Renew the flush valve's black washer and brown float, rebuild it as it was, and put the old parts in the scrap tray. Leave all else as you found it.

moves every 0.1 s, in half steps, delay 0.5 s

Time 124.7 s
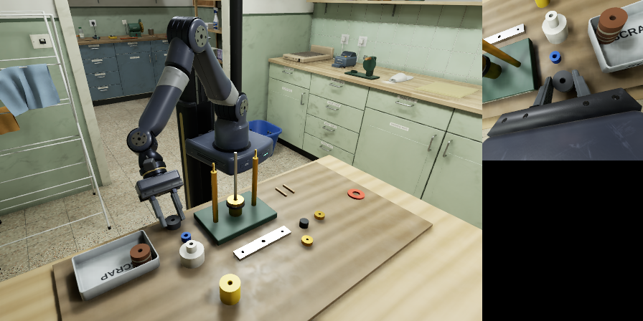C529 R453629399540571442418499443039e458524481

hold
R502482503
R507468508500500500504
R518468520
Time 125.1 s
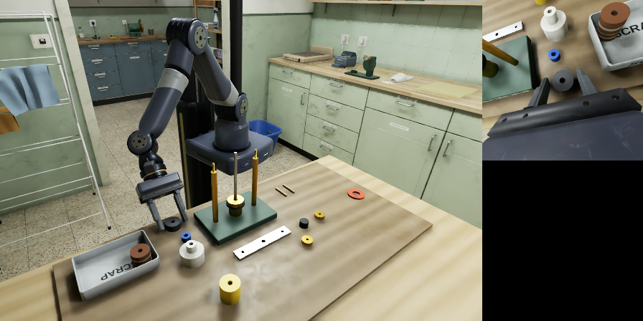C529 R453629399540571442418500443054e458524481

R531474533
R547482549
R564484562
R576478567
R578472563
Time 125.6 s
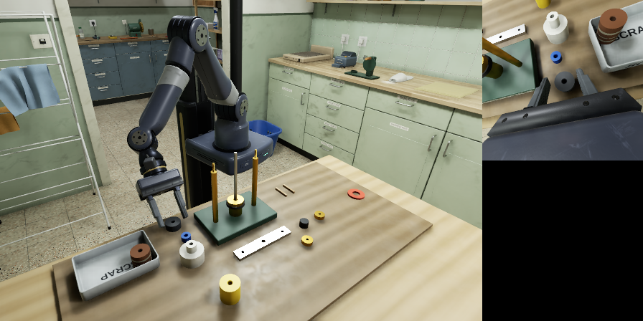C529 R454625400540571442418500443058e460520485

R577470550
R576472532
R568482502
R557492474
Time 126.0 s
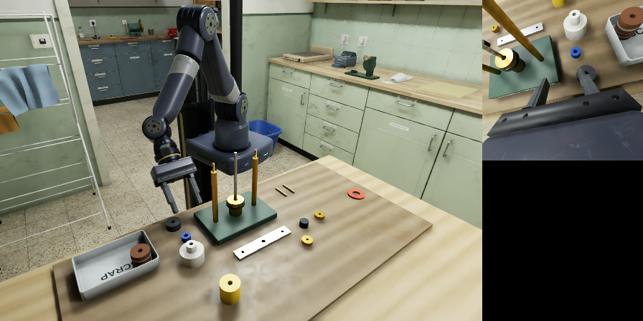C529 R466621411540571442418499443058e468512494

R549500453
R542504448
R532504456
R519502473
